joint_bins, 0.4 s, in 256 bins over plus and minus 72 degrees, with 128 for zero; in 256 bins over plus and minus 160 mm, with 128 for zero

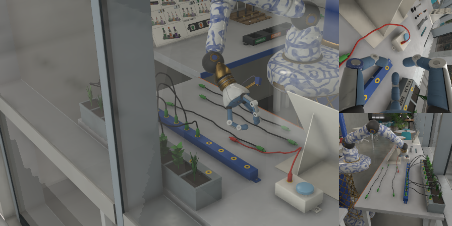R joints 22 59 44 90 25 39 -43, 573 260 154, 0 79 -61, 89 27 36, 35, tips 0 -26 133, 22 13 133, -22 13 133. Torso joints 576. Base. Camera 1644 1354 1013, -50 -73 -47, -81 59 -5

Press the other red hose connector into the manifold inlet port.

99 104 85 143 105 125 172 63 128 128 128 128 128 128 128 128 128 128 128 128 128
